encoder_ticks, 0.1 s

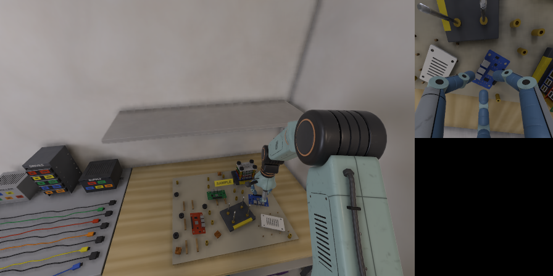R joints 15 36 100 2 39 2, 492 -136 71, 0 0 -100, 94 -33 0, 36, tips 0 -26 146, 23 13 147, -23 13 146. Torso joints 313. Base. Camera 57 195 734, 81 -14 -57, -17 -99 0
2222,2462,3188,2072,2490,2074,36,0,-26,146,23,13,147,-23,13,146,313,0,0,2048

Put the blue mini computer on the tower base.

2221,2465,3192,2072,2480,2072,36,0,-26,146,23,13,147,-23,13,147,313,0,0,2048
